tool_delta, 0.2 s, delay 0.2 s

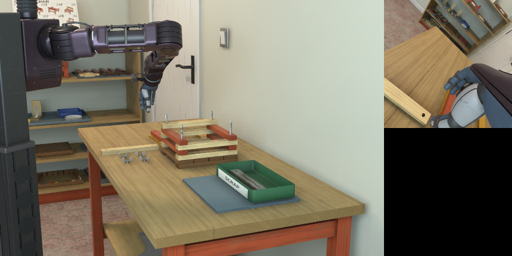R -178 372 1944, 1 100 0, -35 0 94, 46, tips 13 10 105, 18 69 105, 3 69 106, -10 69 102, -23 71 91. Base. Camera 544, 0 23 97, 100 1 0

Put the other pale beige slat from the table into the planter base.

R547518589500501500499t500500500i500500500m500500499r500500500l500500500 B500500500
